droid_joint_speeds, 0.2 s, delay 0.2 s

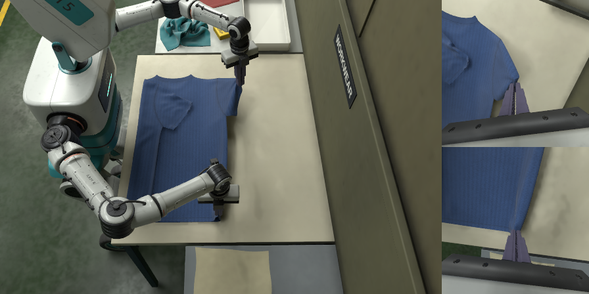R joints 99 53 -110 88 -84 78 -56, 504 -331 65, -1 0 -100, 100 0 -1, 2. L joints 92 26 -83 66 88 -95 -24, 589 172 161, 5 -3 -100, 90 43 3, 4. Torso joints 337. Base. Camera 509 -831 1310, 0 52 -85, 100 0 0

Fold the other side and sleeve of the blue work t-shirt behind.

[0.04, 0.06, 0.01, 0.09, -0.03, 0.00, 0.04, 0.98, 0.02, 0.04, 0.02, 0.09, 0.02, -0.03, -0.03, 0.95, 0.000, 0.000, 0.000, 0.00]
